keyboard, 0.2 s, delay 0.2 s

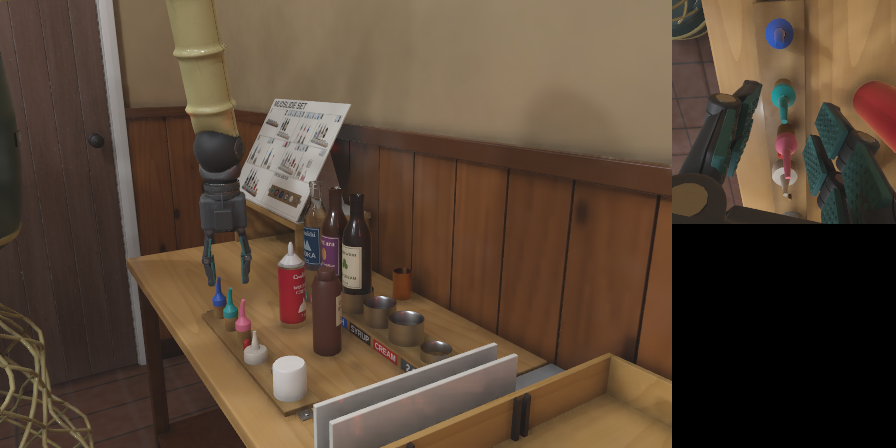R -206 354 969, 1 100 0, 98 -1 18, 48. Camera 481, 0 26 96, 100 1 0

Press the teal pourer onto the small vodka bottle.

> a1 f27 x6
